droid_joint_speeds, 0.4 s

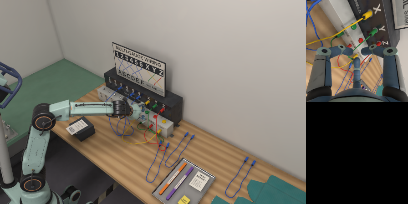R joints 32 6 87 47 43 1, 610 -218 174, 72 4 -70, 40 -84 36, 21, tips 0 -18 132, 17 10 133, -16 9 132. Torso joints 19. Base. Camera -168 -976 1186, 58 50 -65, 64 -77 -3

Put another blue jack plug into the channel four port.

[0.48, 0.05, 0.04, 0.12, 0.46, -0.50, 0.84, 0.000, 0.000, 0.000, 0.000, 0.000, 0.000, 0.000, 0.000, 0.000, 0.000, 0.000, 0.000, 0.000]
